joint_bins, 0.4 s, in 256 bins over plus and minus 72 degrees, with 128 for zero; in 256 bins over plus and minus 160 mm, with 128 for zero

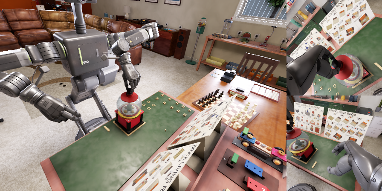R joints 124 89 -120 119 -77 44 -149, 414 -292 241, -4 54 -84, 100 9 0, 49, tips 15 15 125, 24 79 126, 6 79 126, -10 40 66, -22 39 59. L joints 114 20 -101 106 72 -75 83, 472 -8 269, 0 1 -100, -99 13 0, 12, tips 15 -28 124, 15 -65 125, 7 -44 66, -9 -40 58, -21 -40 54. Torso joints 306. Base. Camera 918 -409 680, -53 61 -59, 72 69 7

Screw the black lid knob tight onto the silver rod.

128 128 128 128 128 128 128 131 128 128 128 128 128 128 128 128 128 128 128 128 128 128 128 117 141 136 119 159 157 34 0 128 128 128 128 128 128 128 127 126 128 128 128 128 127 126 128 128 128 128
